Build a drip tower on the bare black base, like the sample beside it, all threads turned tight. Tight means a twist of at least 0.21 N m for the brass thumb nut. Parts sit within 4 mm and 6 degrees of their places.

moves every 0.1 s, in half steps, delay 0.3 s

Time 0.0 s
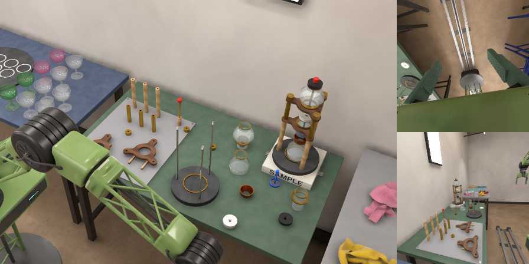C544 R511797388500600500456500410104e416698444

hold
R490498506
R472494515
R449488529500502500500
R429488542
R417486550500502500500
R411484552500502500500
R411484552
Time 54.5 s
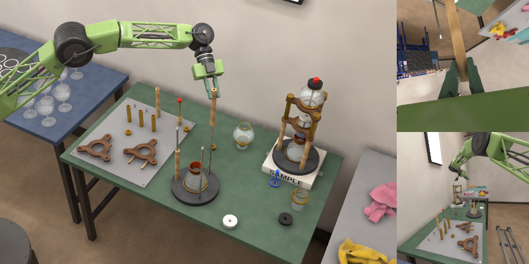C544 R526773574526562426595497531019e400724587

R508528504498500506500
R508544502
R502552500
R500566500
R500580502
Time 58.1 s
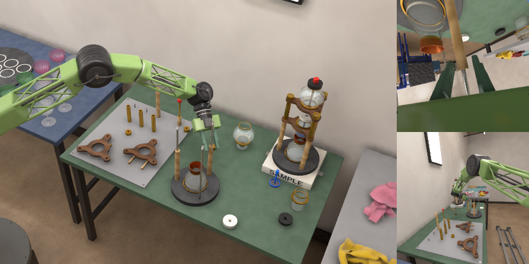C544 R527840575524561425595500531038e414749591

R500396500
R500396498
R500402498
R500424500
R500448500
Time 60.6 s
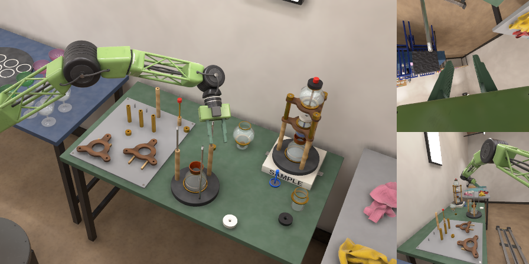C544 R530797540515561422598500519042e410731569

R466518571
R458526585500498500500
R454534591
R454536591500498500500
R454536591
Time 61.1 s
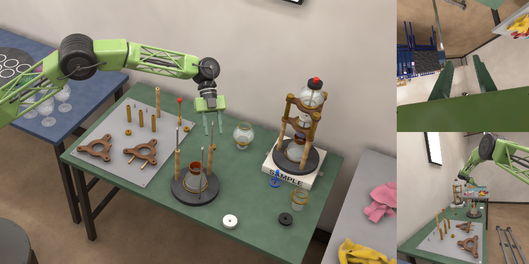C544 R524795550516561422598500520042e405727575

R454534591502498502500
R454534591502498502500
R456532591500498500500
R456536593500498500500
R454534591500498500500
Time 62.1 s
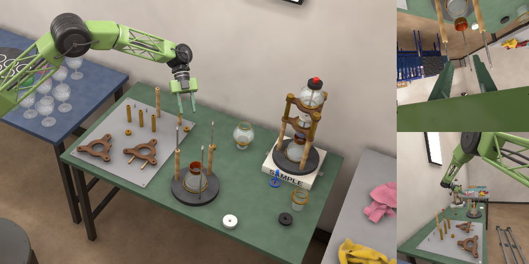C544 R500813600519561423597500524042e394725604

R456534591
R454532589
R454536591500498500500
R456536591
R454534591500498500500
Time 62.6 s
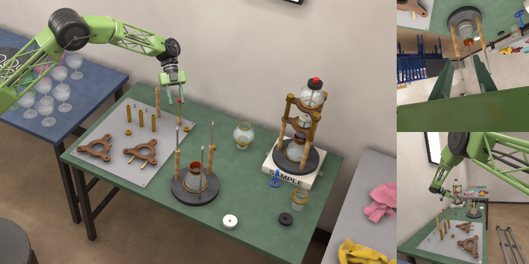C544 R486823627521561424596500527042e387730622

R454534591502498500500
R454534591502496502500
R458534587
R460532583500498500500
R466524565
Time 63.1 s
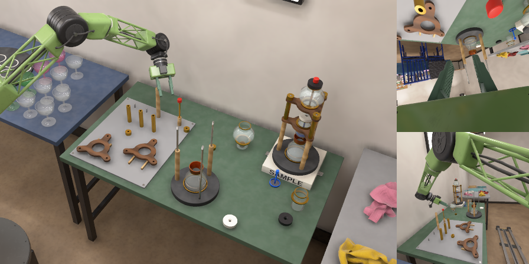C544 R475832649523561424596500528042e382735635

R477518543
R489508522
hold
hold
hold
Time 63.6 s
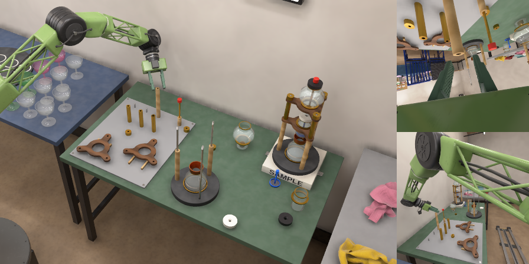C544 R466839669524561425595500530042e377743647

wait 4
R498500502
hold
R500500500
hold
R500502500500500500492
R500516502
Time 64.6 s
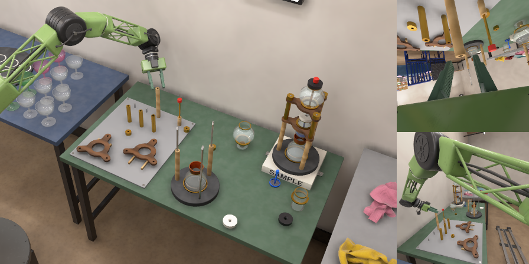C544 R465839670524562425595500530042e377743648

R500530502
R500542502
R498542502500498500500
R500536502
R500524500
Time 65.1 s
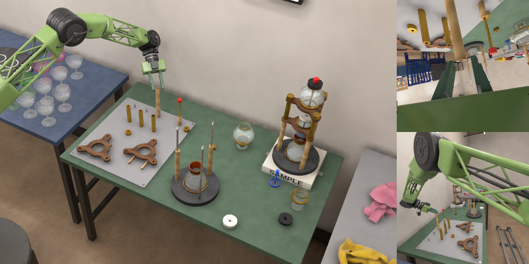C544 R465843670524562425595500530034e378745649

R500512500
R500504500
R500500500500500500477
hold
hold
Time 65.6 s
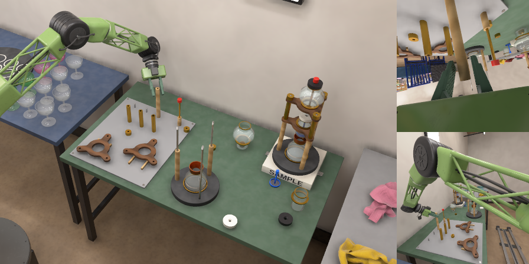C544 R465851670524561425595500531034e379749650

hold
hold
hold
hold
hold
hold
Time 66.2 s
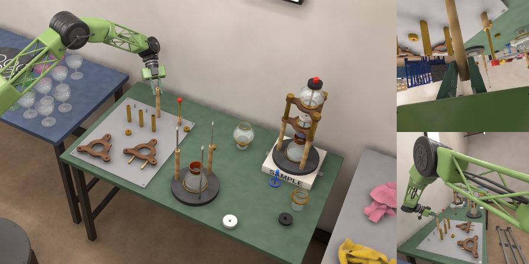C544 R465851670524561425595500531020e379750650

hold
R500482500
R500462500
R500446498
R502442492
R511436468500502500500
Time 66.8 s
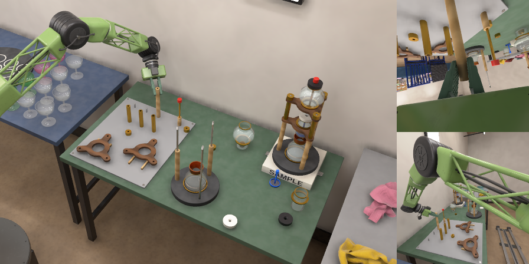C544 R465850670524561425595500531019e379749650

R521436443
R528440421500504500500
R530442413
R532442409500504500500
R530444407500504500500
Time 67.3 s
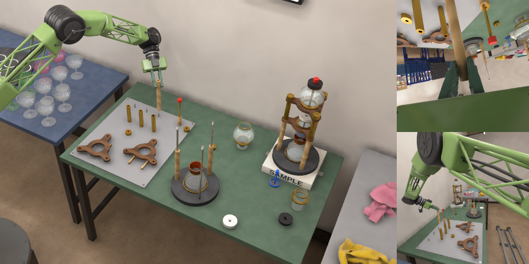C544 R468832661523562425595500530019e378735640

R532444407500504500500
R532444407498504498500
R532444409
R532442409500504500500
R532442407
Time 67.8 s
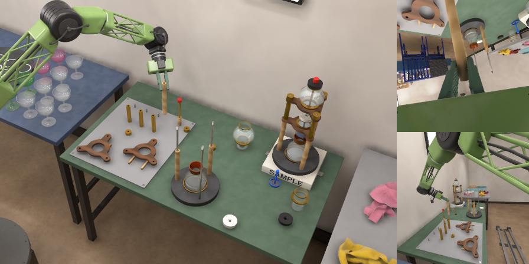C544 R476818639521562424596500527019e380725626

R532444407500504500500
R530444409
R532444409498504498500
R532444407
R532446407500502500500
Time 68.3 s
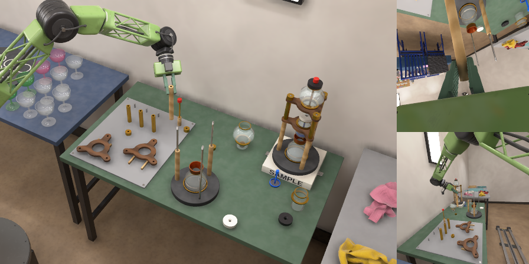C544 R484803614519562424597500523019e382715610

R532442407500504500500
R532442409
R532446409500504500500
R530442407
R532442407500504498500
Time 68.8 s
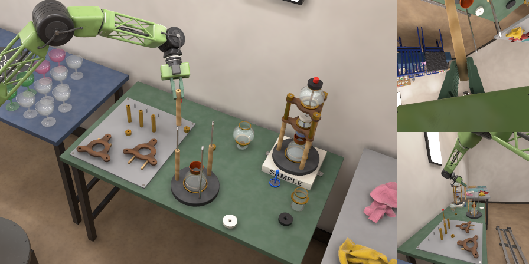C544 R493788589516562423598499520019e383708594

R532444409
R534444409498502500500
R532444409498504500500
R532446411
R530452415500502498500
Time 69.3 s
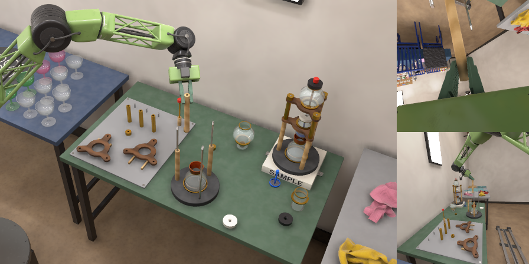C544 R501772564514562423599499517019e385705580

R524470431500502498500
R517494450
R511522474
R504534488
R500526498
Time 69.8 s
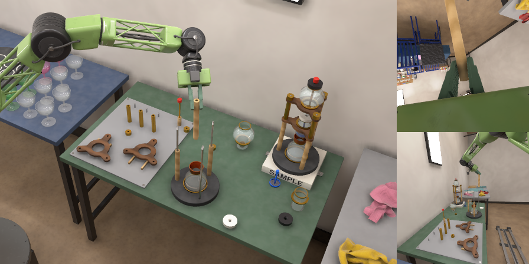C544 R510760539512562422599498514019e390706566

hold
hold
hold
hold
hold
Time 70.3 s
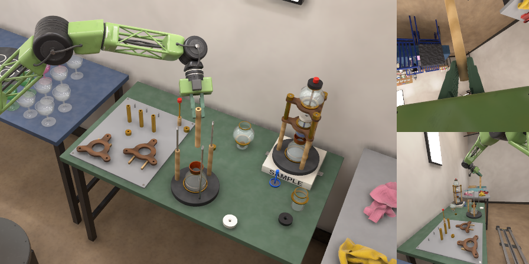C544 R511765537512561422599498514019e391707566

hold
R516500508
R530500515
R528512515
R514518508
R506520504
R502522500
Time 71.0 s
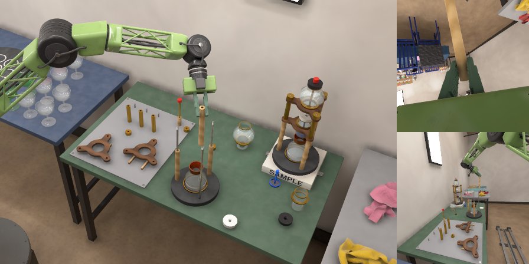C544 R515765539512562422599498514019e393710567

R500516498
R500506500
hold
hold
R496506498
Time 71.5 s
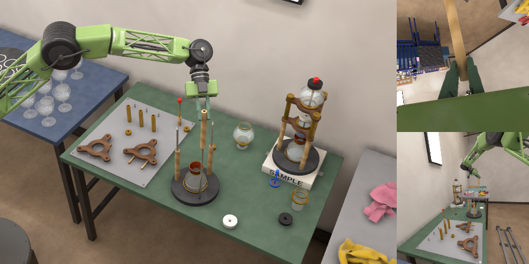C544 R516770540512562422599498514019e396713568

R492512498
R494516500
R496516500
hold
hold
R498500500
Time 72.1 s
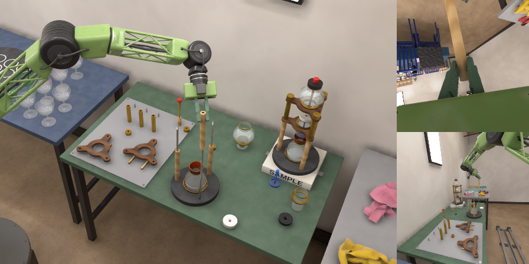C544 R515772540513561422599497514019e395712568

hold
R500502500
R504512500498502506500
R510526502
R510542502498500506500
R502550500
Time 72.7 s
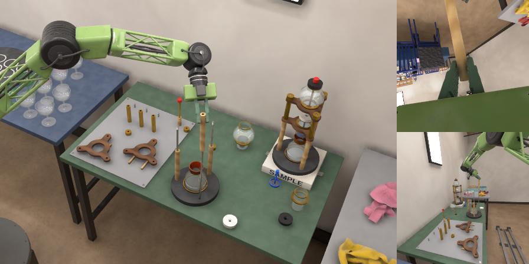C544 R515773540513561422599497514019e395712568

R500568500
R500580500
R502588500
R500586500
R500586500
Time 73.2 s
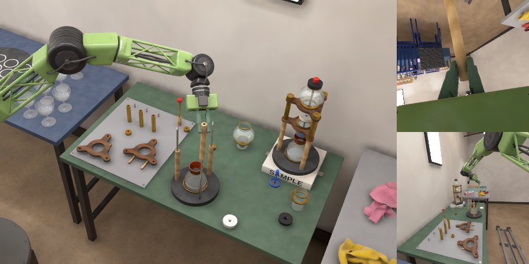C544 R516788540510561421599501514019e400718569

R500588500
R500586502
R500586500
R500588500
R500588500
